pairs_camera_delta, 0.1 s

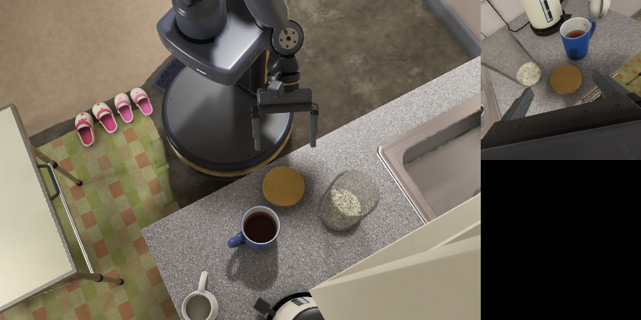R 98 -38 919, 6 94 35, -100 6 1, 110. Camera 992, -2 -33 -94

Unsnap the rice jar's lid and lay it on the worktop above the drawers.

position x=+0 y=-2 z=-2 rotation rx=+0.1 ry=+0.0 rz=+0.0
